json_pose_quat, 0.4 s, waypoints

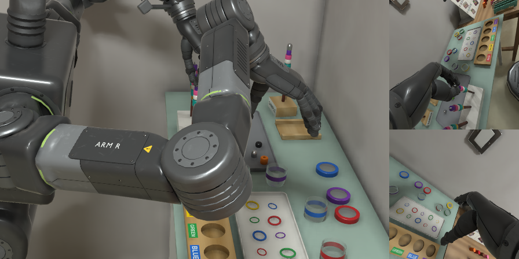R 471 -98 1055, 0 0 -100, 100 0 0, 96, tips 15 -12 123, 21 106 124, 4 106 125, -13 107 122, -28 104 102. L 364 291 962, -1 1 -100, -70 72 1, 5, tips 16 -37 125, 24 -55 126, 6 -59 125, -10 -43 56, -22 -42 51. Base. Camera 235 -1071 1584, 8 87 -48, 100 -7 4
{"right": {"position": [0.471, -0.098, 1.055], "rotation": [0.000, -0.707, -0.707, 0.001], "gripper": 0.096, "thumb": [0.015, -0.012, 0.123], "index": [0.021, 0.106, 0.124], "middle": [0.004, 0.106, 0.125], "ring": [-0.013, 0.107, 0.122], "little": [-0.028, 0.104, 0.102]}, "left": {"position": [0.364, 0.291, 0.962], "rotation": [0.001, 0.376, -0.927, -0.006], "gripper": 0.005, "thumb": [0.016, -0.037, 0.125], "index": [0.024, -0.055, 0.126], "middle": [0.006, -0.059, 0.125], "ring": [-0.010, -0.043, 0.056], "little": [-0.022, -0.042, 0.051]}, "base": [0.000, 0.000, 0.000]}

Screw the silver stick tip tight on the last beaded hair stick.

{"right": {"position": [0.471, -0.098, 1.054]}, "left": {"position": [0.367, 0.291, 0.963], "rotation": [-0.001, -0.004, -1.000, 0.001], "gripper": 0.000, "thumb": [0.015, -0.049, 0.121], "index": [0.023, -0.050, 0.123], "middle": [0.006, -0.052, 0.122], "little": [-0.021, -0.041, 0.052]}}
